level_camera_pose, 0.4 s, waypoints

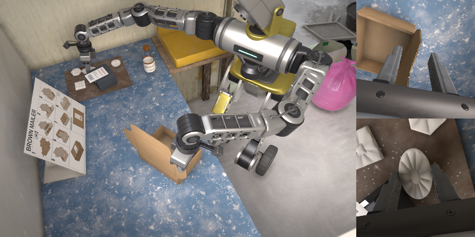R -505 930 1052, -15 99 -5, -18 2 98, 45. L -20 763 411, -10 99 8, -49 2 -87, 40. Base. Camera 975, -4 79 61, 100 5 0
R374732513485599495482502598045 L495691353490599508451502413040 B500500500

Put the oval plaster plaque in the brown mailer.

R378711511485599494477502597039
